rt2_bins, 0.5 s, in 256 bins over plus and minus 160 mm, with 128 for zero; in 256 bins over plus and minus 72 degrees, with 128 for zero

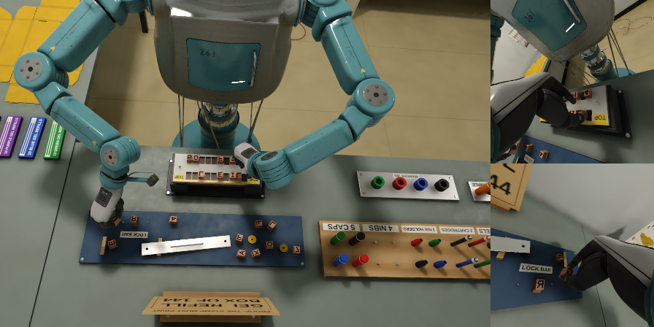R 554 -271 68, 0 0 -100, 85 -53 0, 5, tips 15 31 124, 16 60 125, 7 44 71. L 413 74 116, 0 -1 -100, 83 56 0, 14, tips 15 -26 125, 15 -68 125, 6 -43 73. Base. Camera 860 -15 1017, -46 9 -89, 0 100 10

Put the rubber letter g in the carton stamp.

0 80 195 166 127 127 159 255 128 128 128 128 128 128 128 128 124 174 160 118 129 128 214 217 128 128 128 128 128 128 128 128 128 128 128 128
